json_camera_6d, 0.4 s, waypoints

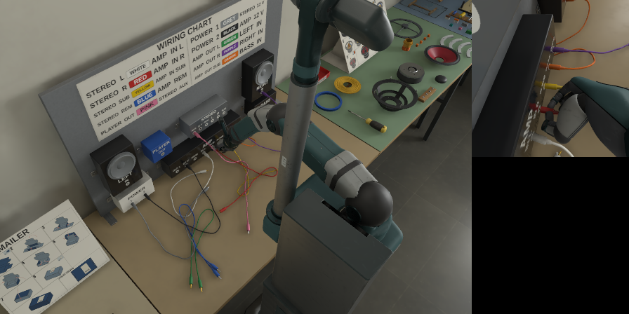R -92 -30 1691, -77 31 55, 59 5 80, 0, tips 15 35 107, 18 55 110, 6 45 63. Base. Camera 1326, 0 -64 -77
{"arm": {"position": [-0.092, -0.030, 1.691], "rotation": [-0.224, -0.948, 0.226, 0.593, 0.052, 0.804], "gripper": 0.000, "thumb": [0.015, 0.035, 0.107], "index": [0.018, 0.055, 0.110], "middle": [0.006, 0.045, 0.063]}, "base": [0.000, 0.000, 0.000]}

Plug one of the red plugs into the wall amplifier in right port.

{"arm": {"position": [-0.102, -0.037, 1.694], "rotation": [-0.237, -0.947, 0.216, 0.589, 0.037, 0.807], "gripper": 0.000, "thumb": [0.021, 0.056, 0.093], "index": [0.024, 0.033, 0.093], "middle": [0.006, 0.045, 0.063]}, "base": [0.000, 0.000, 0.000]}
